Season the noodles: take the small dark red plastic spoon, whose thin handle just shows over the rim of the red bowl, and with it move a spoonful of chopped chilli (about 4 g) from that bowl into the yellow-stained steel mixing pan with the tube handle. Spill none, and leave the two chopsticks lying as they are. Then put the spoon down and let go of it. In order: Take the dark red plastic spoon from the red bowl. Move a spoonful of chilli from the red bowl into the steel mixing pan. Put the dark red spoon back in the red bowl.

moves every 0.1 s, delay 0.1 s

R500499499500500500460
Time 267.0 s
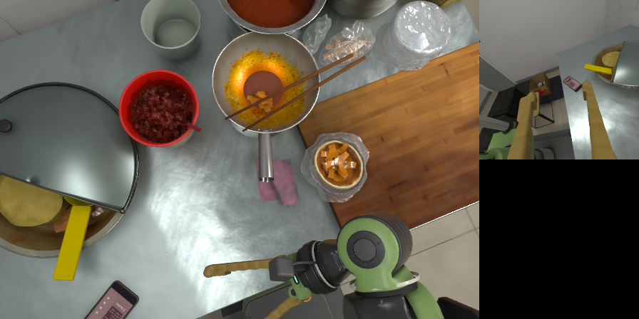C582 R493664212427556461464517592096e569583103

R500501503500501500460
R500504510501504499460
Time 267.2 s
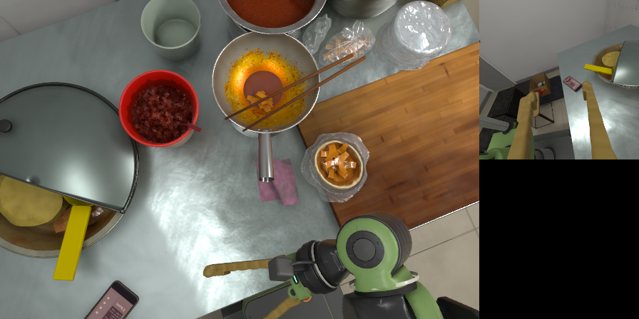C582 R493663212427556461464517592096e569583103

R499510523502508497500
R497516536502512496460
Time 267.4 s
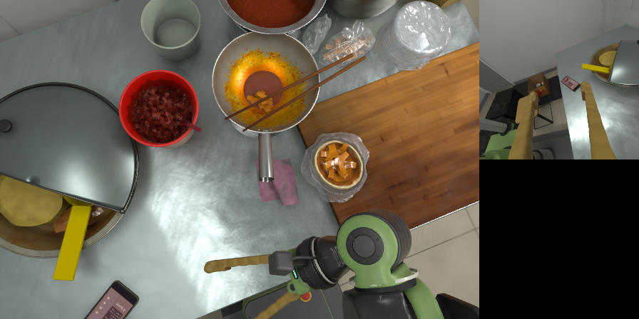C582 R492665215426556464467517593087e569583104

R496521545503515495460
R496522549503517494460
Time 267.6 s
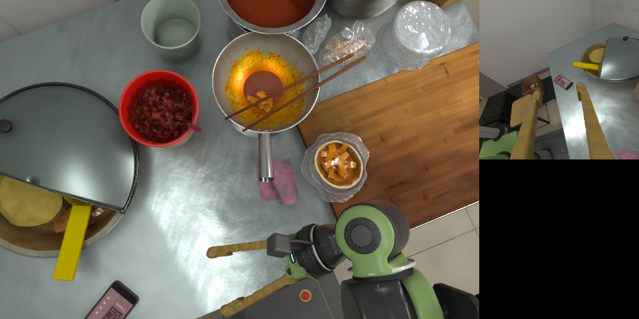C582 R492669224425559471477517596069e568583107

R497522549504517494464
R496523551504517494500
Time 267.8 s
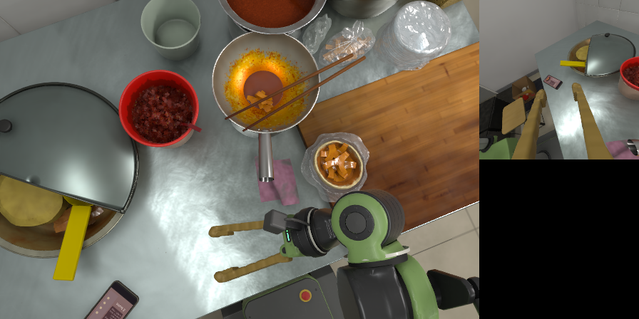C582 R491674234424563481489516598051e567583112

R497523550504517494500
R497522549504518494500
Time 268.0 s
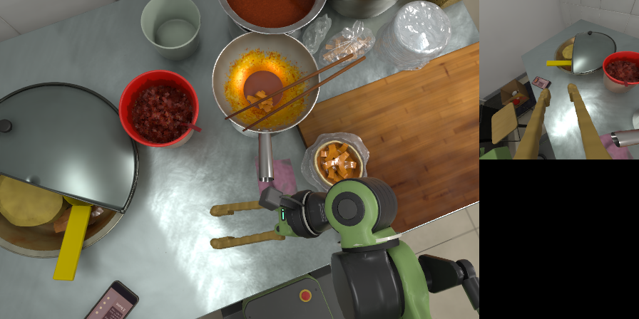C582 R490679245425566491501514599033e566583118

R497522550504518494500
R496522550504518494500
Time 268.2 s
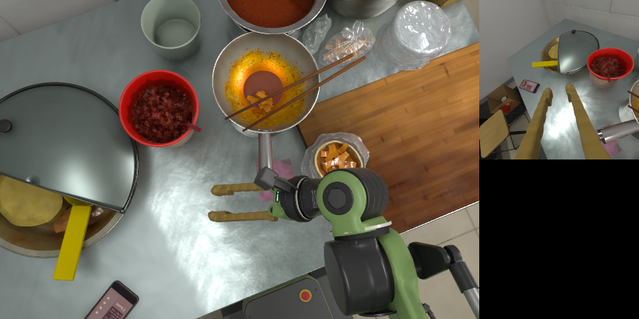C582 R490684256428569502514512598029e565583123

R497522550504517494500
R498522550504518494500
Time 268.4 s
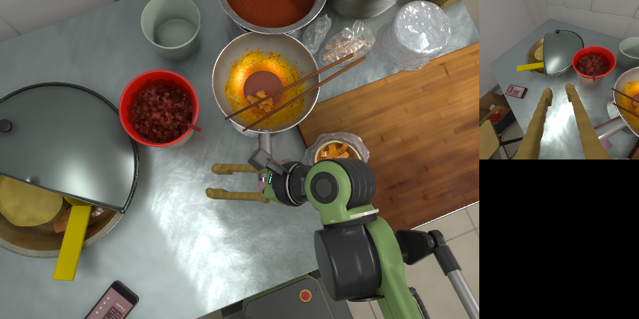C582 R489689266431572512526509596029e564584128

R497523549504517494500
R495523546503516494500
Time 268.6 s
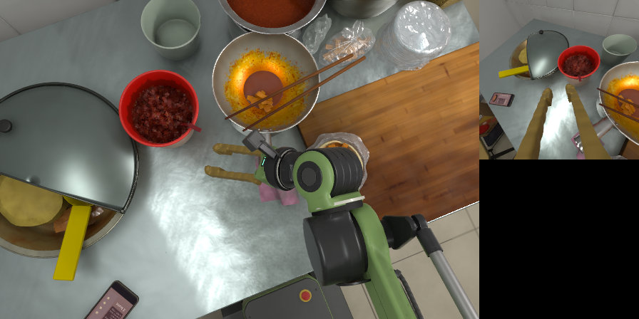C582 R488694277436574522538505592029e562585134

R491525539503513495500
R486526528502508497500
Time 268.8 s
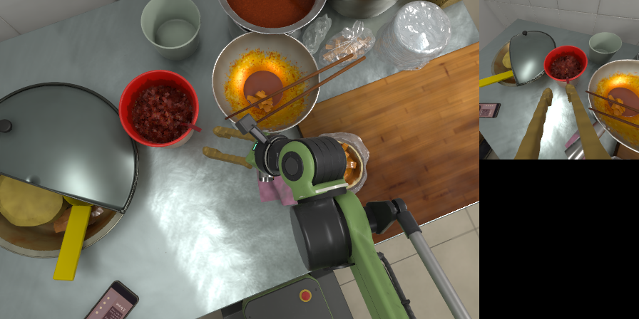C582 R487699287442576529547502588029e560586141

R486523517
R489516510
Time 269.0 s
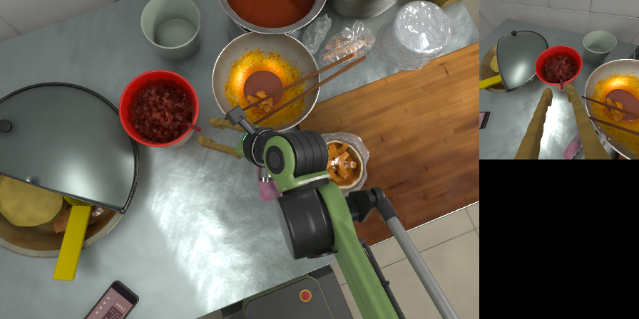C582 R484705292445577532551501586029e557588147

R494508503501501500500
R498502500
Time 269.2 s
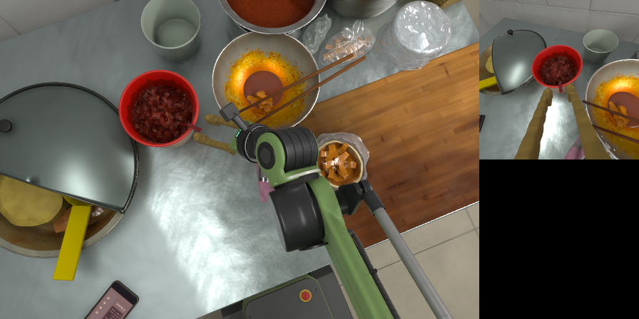C582 R482708294445577533551500586029e556590152

hold
hold
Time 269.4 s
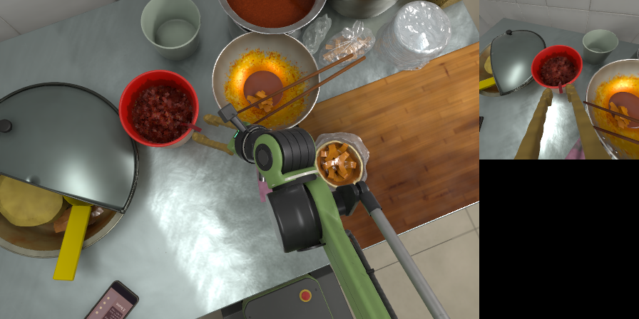C582 R481709294445576534552500585029e555590152

hold
hold
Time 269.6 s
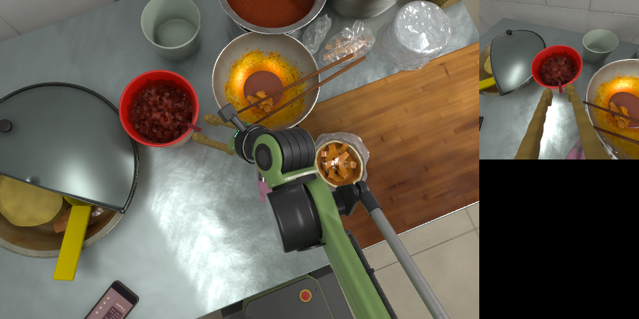C582 R481709294445576534552500585029e555590152

R501498498
R501497498
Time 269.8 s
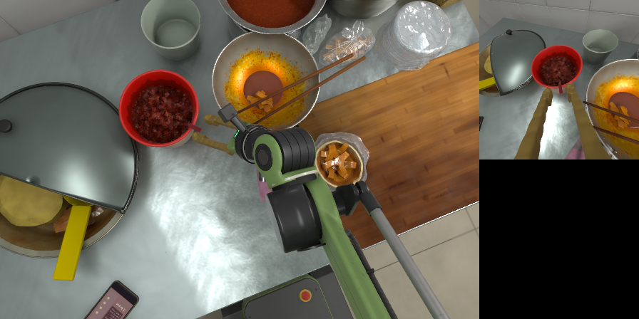C582 R481709294445576534552500585029e555590152

hold
hold
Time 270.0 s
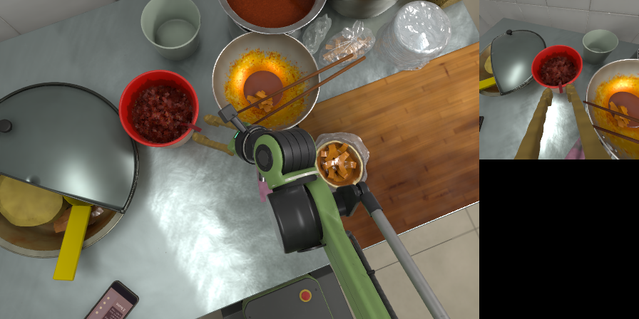C582 R482708294445576534552500585029e555590152

hold
R500502499
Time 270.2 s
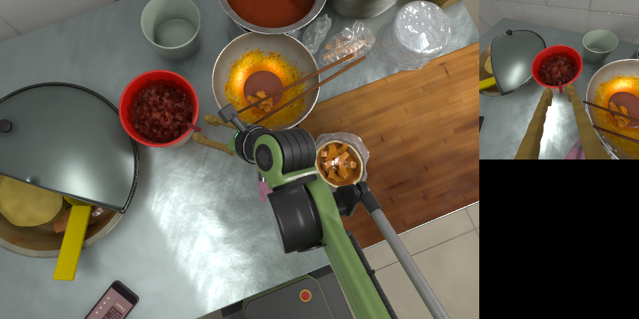C582 R482708294445576534552500585029e555590152

R499506500
R498514502
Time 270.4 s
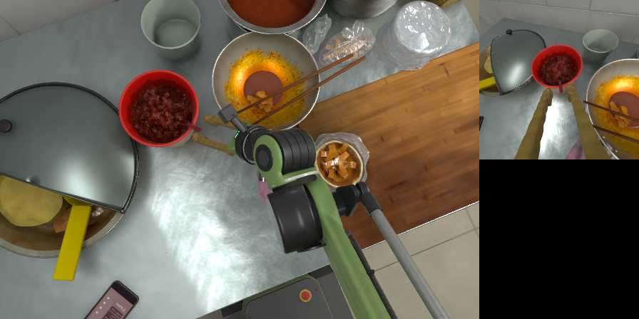C582 R481709294445576534552500585029e555590152

R496521502
R495524503
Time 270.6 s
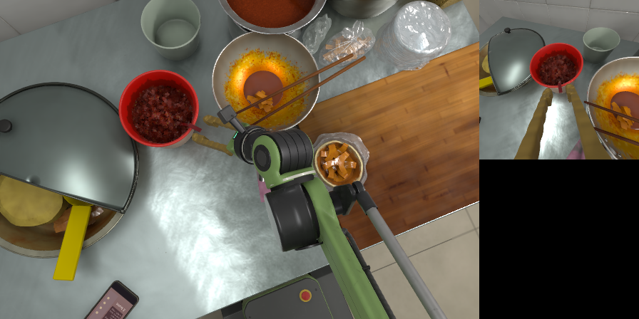C582 R481713295445576534552500585029e555590154

R494523503499499499500
R493518504
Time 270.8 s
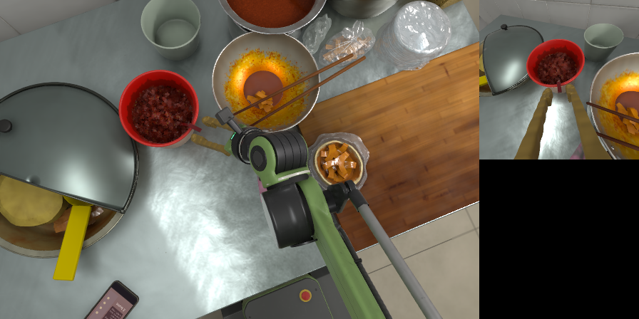C582 R480718295445576534552500585029e553592158

R492513504
R494507502
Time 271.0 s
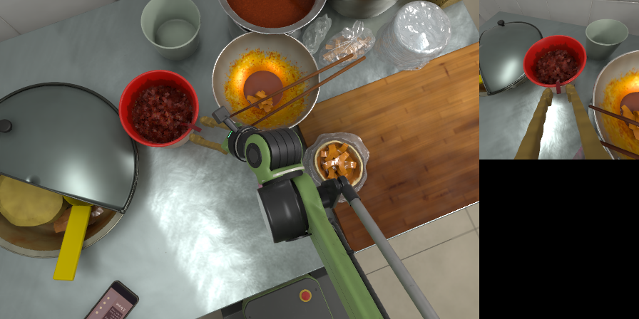C582 R478722297445577533551500586029e552594162

R497503501
R499501500
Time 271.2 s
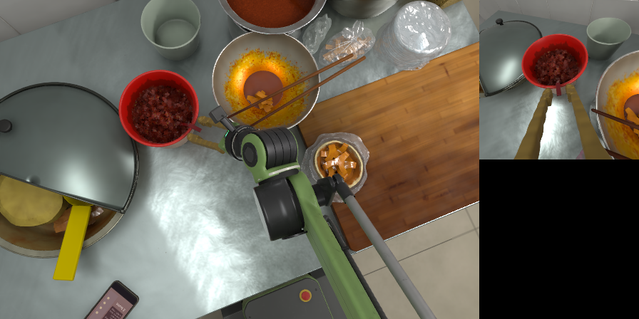C582 R477724297445577533551500586029e551595164

hold
hold
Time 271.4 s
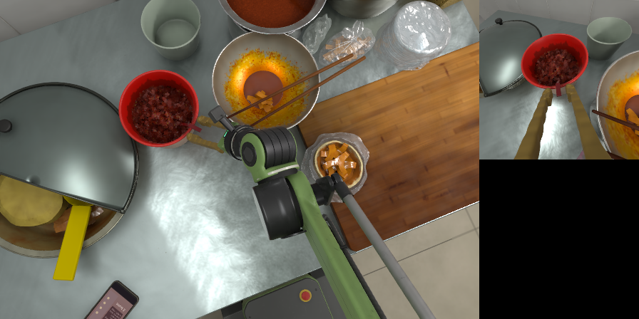C582 R476724297445577533551500586029e550595164

R500498499500500500471
hold
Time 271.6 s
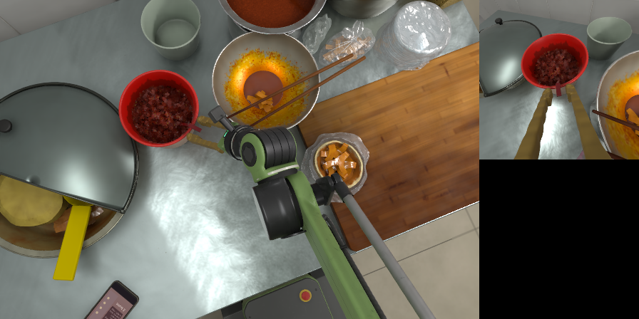C582 R476724297445577532551500586029e550595164

hold
hold
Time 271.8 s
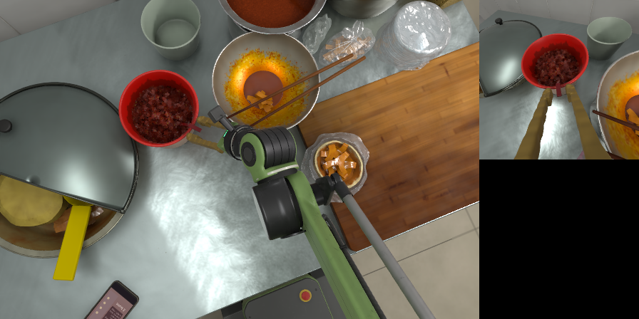C582 R476724297445577532551500586026e550595164

hold
hold
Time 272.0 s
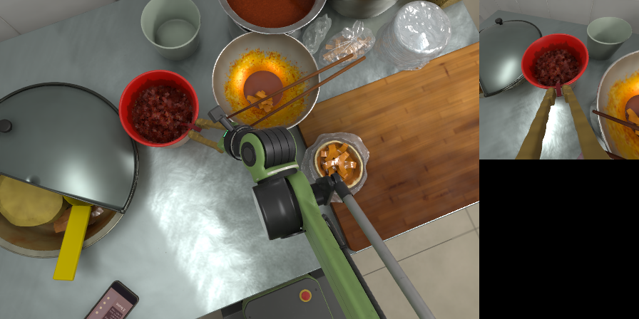C582 R476724297445577532551500586010e550595164

hold
hold
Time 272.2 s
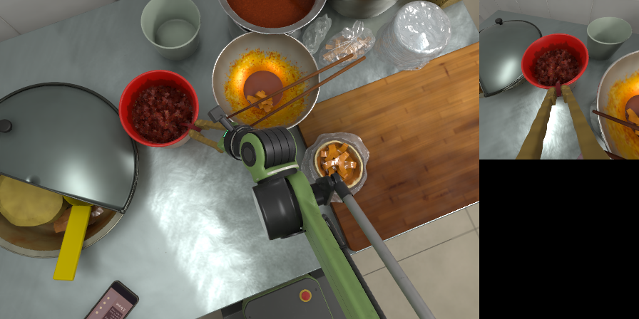C582 R476724297445577532551500586009e550595164

hold
hold
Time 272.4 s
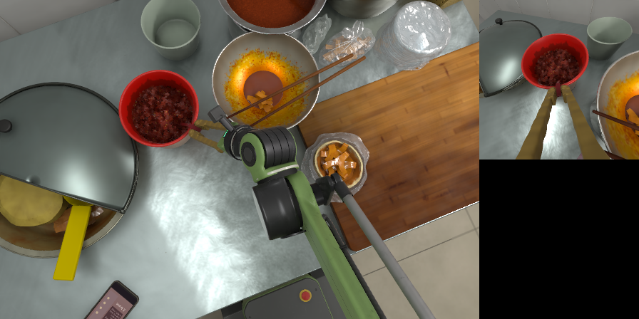C582 R476724297445577532551500586008e550595164

hold
hold
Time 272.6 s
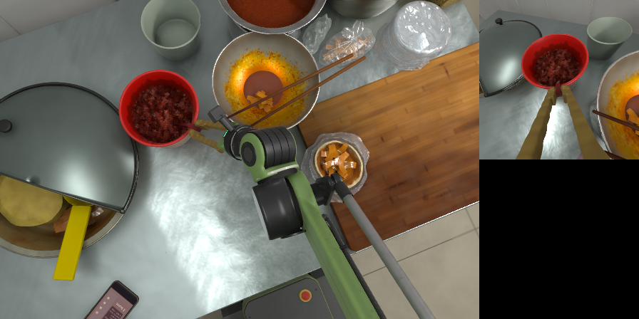C582 R476724297445577532551500586008e550595164

hold
R501496499502498500500
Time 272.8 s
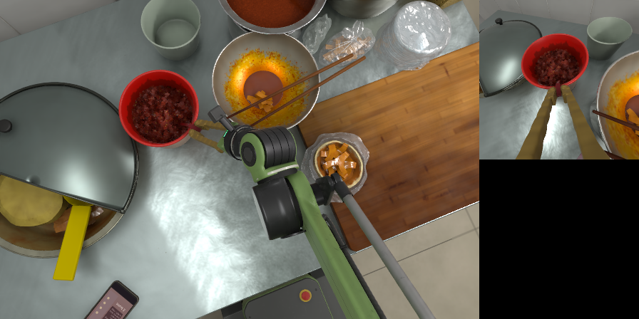C582 R476724297445577532551500586008e550595164

R501493499505496499500
R501489499508492498500
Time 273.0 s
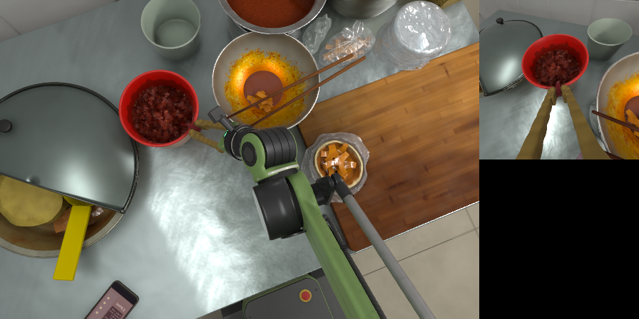C582 R476724297445577533550499587008e550595164

R500486499511488497500
R501487500512486496500
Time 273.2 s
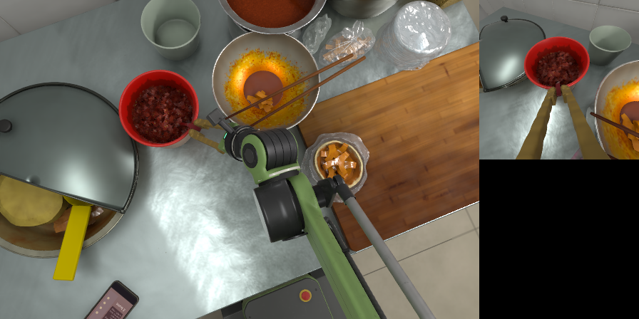C582 R476722297444576534544492590008e551594163

R501489499513486496500
R500491499513486497500
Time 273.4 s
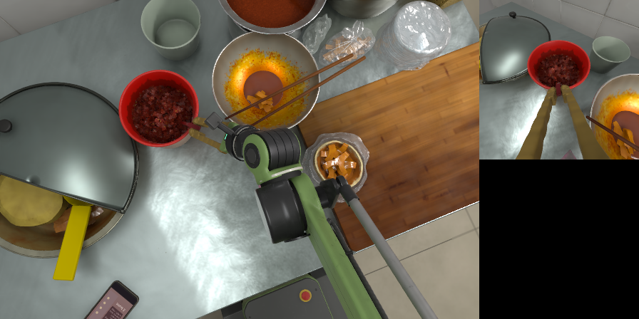C582 R477719297444575535534482593008e551594161

R500491499513486497500
R500490500510489497500
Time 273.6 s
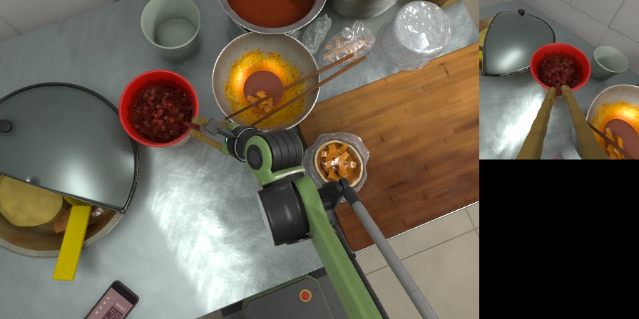C582 R477718297442573536523473593008e552593160

R499488500507492498500
R498485501504496499500
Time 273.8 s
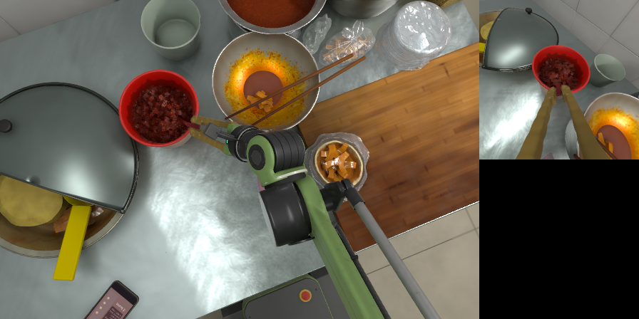C582 R476716297441572536516466593008e552593159

R497482502
R495478503498502503500
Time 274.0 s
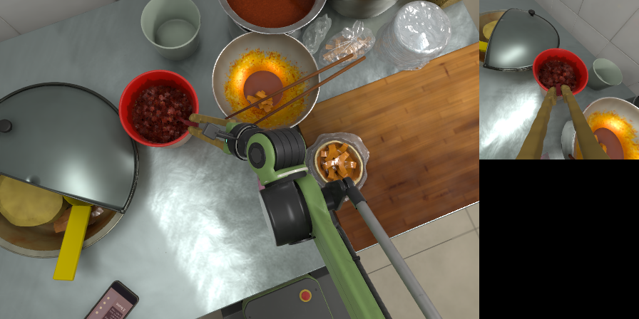C582 R476713298441572536513464592008e553592158

R493475506496506505500
R492473509493509508500
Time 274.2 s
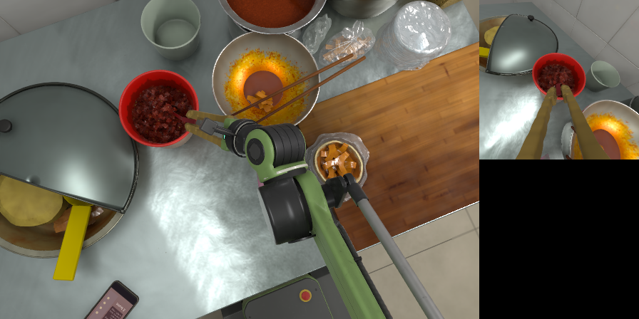C582 R475708299440571536516467593008e553592157

R490471511491512510500
R490469512490513511500
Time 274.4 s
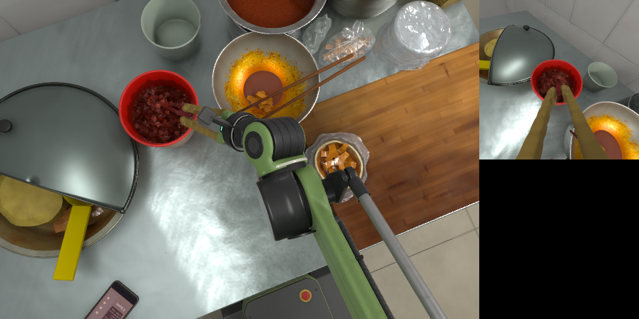C582 R473702301438570536525473593008e553591156

R489469512491513511500
R490470512491513511500
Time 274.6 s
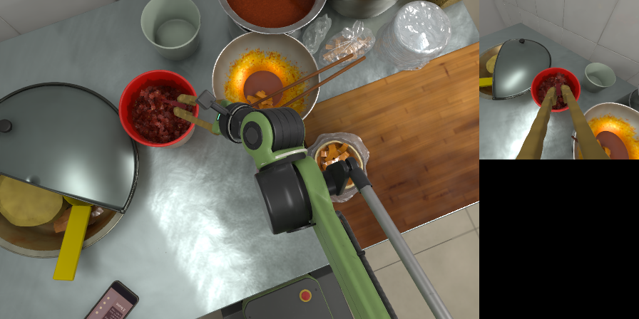C582 R470696304437568537535483592008e553591155

R491472512491512510500
R493477509493509508500
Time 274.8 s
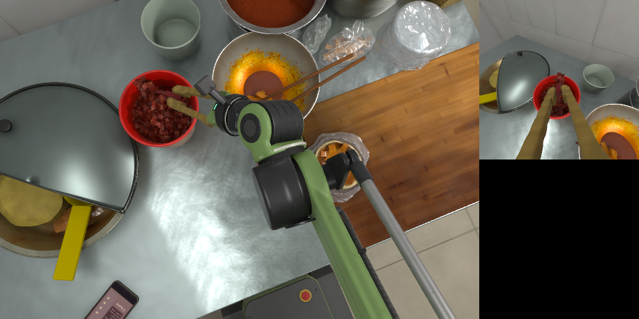C582 R468690307435566539545492589008e553591155

R495485505496506505500
R498492502
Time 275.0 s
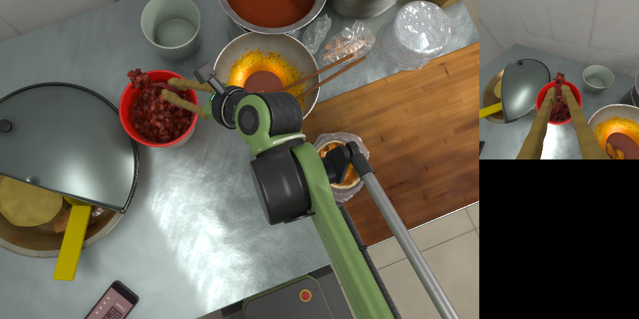C582 R467686309434564539550498586008e553591155

R500497500500501501500
hold
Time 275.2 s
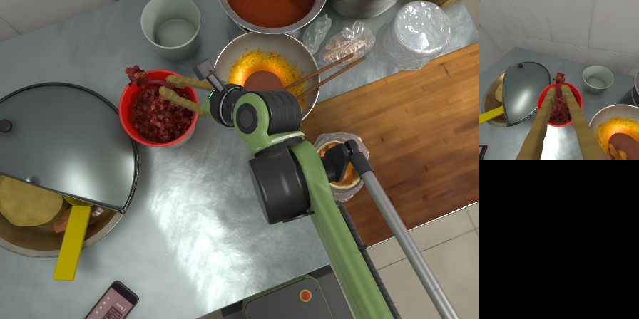C582 R466685309434564540552500586008e553591155

hold
hold
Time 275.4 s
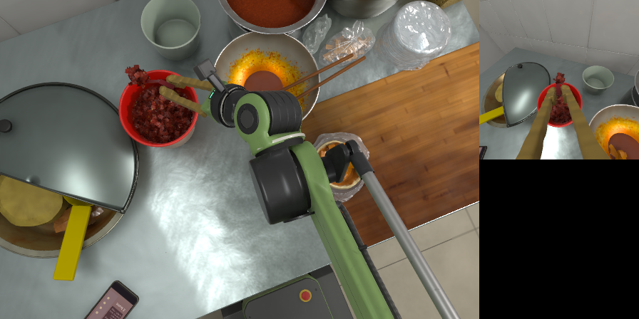C582 R466685309434564540552500586008e553591155

hold
hold
